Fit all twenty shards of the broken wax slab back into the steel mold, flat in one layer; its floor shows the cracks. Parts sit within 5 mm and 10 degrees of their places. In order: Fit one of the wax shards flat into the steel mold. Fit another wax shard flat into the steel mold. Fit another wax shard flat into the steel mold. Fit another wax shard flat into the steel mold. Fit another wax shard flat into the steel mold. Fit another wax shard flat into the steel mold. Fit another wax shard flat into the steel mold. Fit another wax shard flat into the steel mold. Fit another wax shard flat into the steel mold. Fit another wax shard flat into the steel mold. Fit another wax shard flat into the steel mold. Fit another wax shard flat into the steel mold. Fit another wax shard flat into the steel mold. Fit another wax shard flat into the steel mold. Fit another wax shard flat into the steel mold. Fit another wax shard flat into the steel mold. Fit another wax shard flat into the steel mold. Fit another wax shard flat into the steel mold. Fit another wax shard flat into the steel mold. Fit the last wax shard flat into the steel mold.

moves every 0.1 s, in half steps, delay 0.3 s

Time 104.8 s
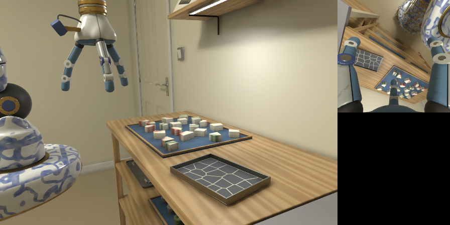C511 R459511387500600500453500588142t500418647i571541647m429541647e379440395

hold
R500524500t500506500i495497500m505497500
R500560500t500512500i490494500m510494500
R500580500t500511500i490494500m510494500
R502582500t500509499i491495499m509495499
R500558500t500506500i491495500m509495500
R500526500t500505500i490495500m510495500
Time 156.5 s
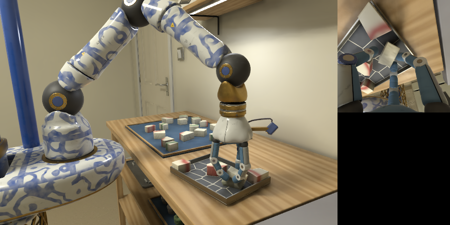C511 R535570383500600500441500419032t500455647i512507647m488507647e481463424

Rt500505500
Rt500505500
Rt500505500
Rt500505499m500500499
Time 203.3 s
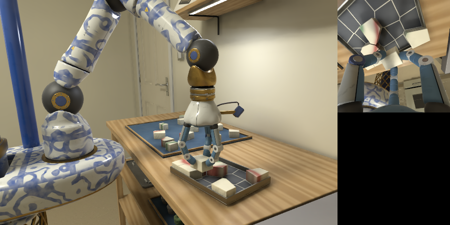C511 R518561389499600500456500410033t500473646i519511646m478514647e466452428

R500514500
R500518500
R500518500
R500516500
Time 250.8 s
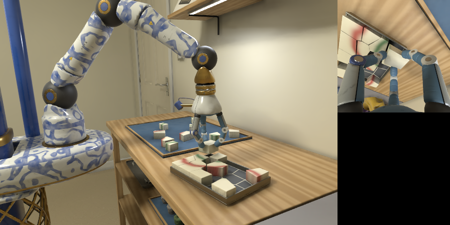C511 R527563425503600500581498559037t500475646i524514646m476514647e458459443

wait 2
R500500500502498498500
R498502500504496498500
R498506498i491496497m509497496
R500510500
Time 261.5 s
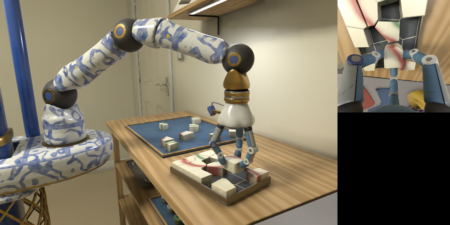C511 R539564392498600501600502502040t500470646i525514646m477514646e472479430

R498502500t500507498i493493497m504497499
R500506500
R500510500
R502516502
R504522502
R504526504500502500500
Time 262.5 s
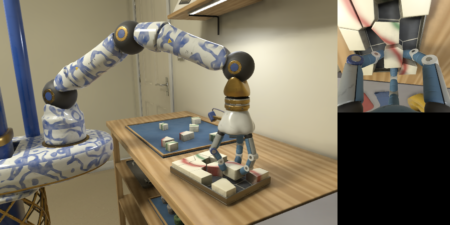C511 R540569393498600501600502502040t500470646i525514646m477514646e473481429

hold
R498500502500498498500
R498498502
R498498500500498500500
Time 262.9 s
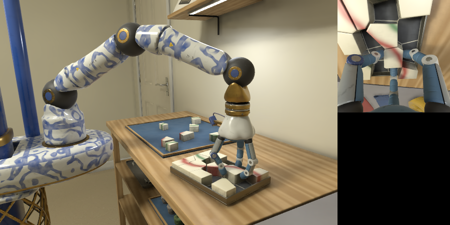C511 R540572393498600501600502500040t500470646i525514646m477513646e474482430

R500500500
R500502500
hold
hold
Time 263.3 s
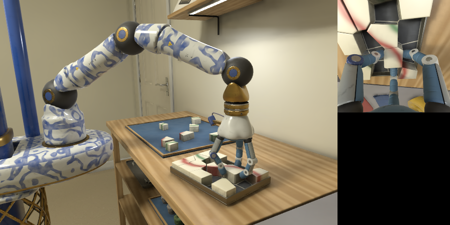C511 R540572394499600501600501501040t500470646i525514646m477513646e473482430

Rt500504499i497497499m502499499
Rt500499500i499500500m500500501
Ri501500500m499500500
Rt500498500i502500500m499501500
Rt500498500i502501500m498501500
Rt500497500i503501500m497502500
hold
Rt500499500i502501500m496502500
hold
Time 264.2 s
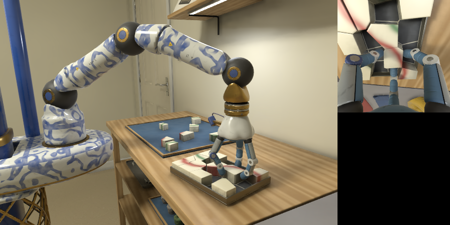C511 R540572394499600501600501501046t500467647i527515646m475515646e473482430

Ri501501500
R500498500
R500494500
R500480500
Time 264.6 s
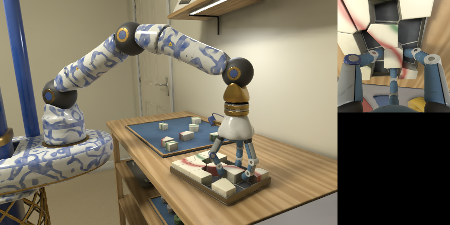C511 R540572394499600501600501501051t500465647i529516646m471517647e473482430

R500460500
R498458500
R500474500
hold
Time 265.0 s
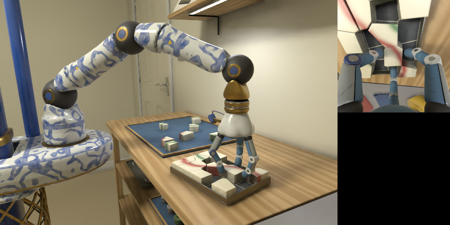C511 R540570394499600501600501501052t500465647i530517647m471517647e473481430

hold
hold
R491498519t500505500i496498500m504498500
R483496545
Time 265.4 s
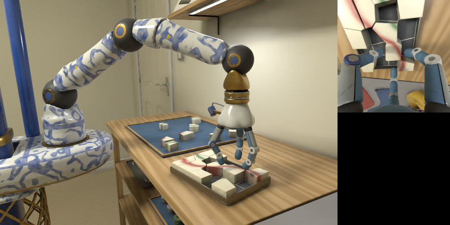C511 R540565394499600501600501501052t500465647i530517647m471517647e472479430

R471492576t500505500i496498500m504498500
R464490600t500501500i498499500m502499500
R459486614t500505498i494496498m506496498
R457486620502498500500t500501500i499499500m501499500e460442568
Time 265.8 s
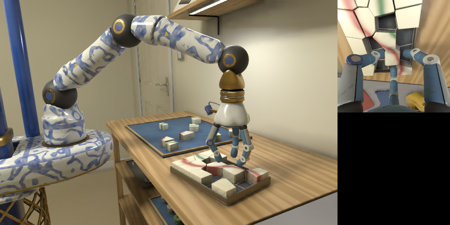C511 R538565400499600501600501502045t500470647i526515646m474515647e470476433

R457490620t500504499i496497499m504497499
R457494620t500499501i501501501m499501501
R457498618
R457498620
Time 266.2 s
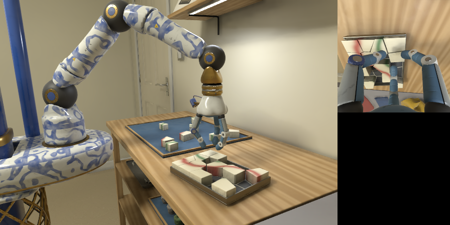C511 R530563420499600501600501502036t500473646i523513646m478513646e463463446

R459498620
R457498620500498500500
R457500620
R457500620
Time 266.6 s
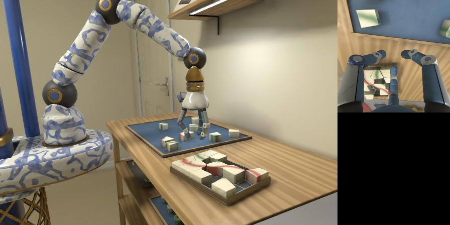C511 R520562448499600501600501503038t500473647i523514646m477514646e454454457

R457500620
R457500620
R457502620
R457504620502498500500
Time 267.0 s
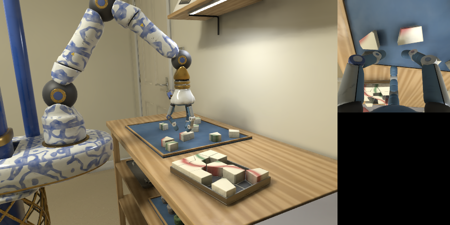C511 R510562473500600500600500503038t500473647i523514646m477514647e446450466

R457506620
R459510618
R459512614
R462512604
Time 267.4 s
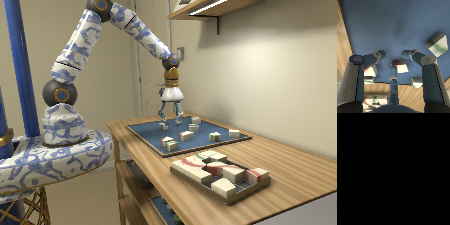C511 R501562498500600500600500504038t500473647i523514646m477514647e441449475

R471508580
R481506555
R490502527
hold
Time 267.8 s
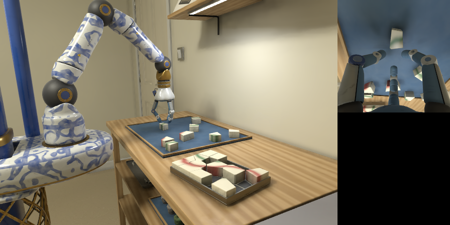C511 R493565521500600500600500504038t500473647i523514646m477514647e439451484

R500500500500498500500
hold
hold
R500506500
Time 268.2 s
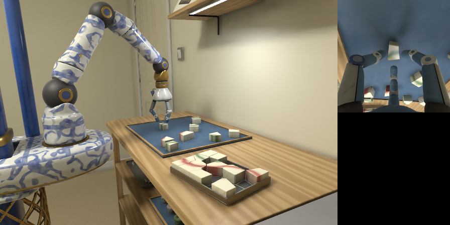C511 R491565526500600501600500504038t500473647i523514646m477514647e439453487

R502514500500498500500
R502524500
R502528500
R500518500
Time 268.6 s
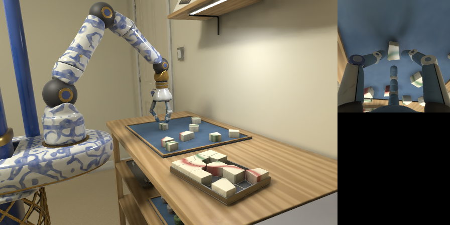C511 R491566526500600500600500505038t500473647i523514646m477514647e439453488

R500506500
hold
hold
R500500500
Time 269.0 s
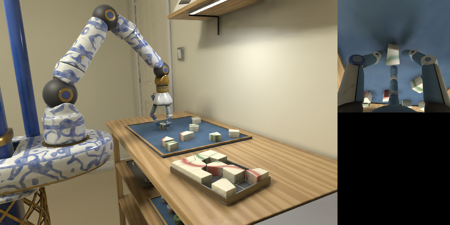C511 R491571526500600500600500506038t500473647i523514646m477514647e441455489

R500502500
hold
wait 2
Rt500505500i496497500m504497500
hold
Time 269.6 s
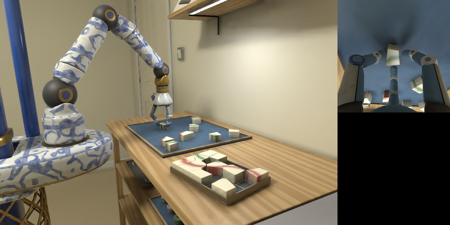C511 R491571526500600500600500506038t500473647i523514646m477514647e441455489

Rt500505500i496497500m504497500
Rt500505500i496498500m504498500
Rt500502499i498499499m502499499
Rt500505498i494496497m506496497
Rt500506497i492495496m508495496
hold
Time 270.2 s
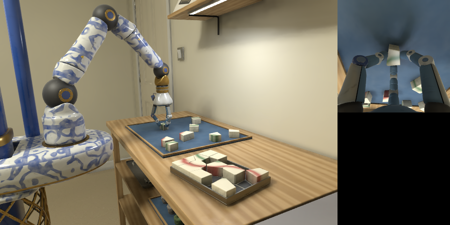C511 R491571526500600500600500506029t500478647i520512647m480511647e441455489

R500492500m507496497
R500482498
R500468498
R498452500
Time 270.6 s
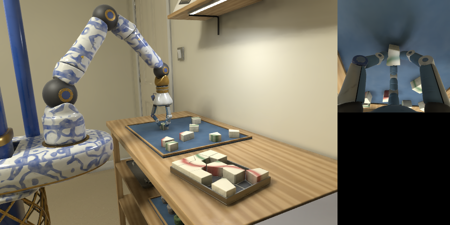C511 R491571526500600500600500506028t500478646i519511646m481511646e441455489

R503452488500494500500
R510470469500486500500
R520482437500476500500
R530480406500462500500
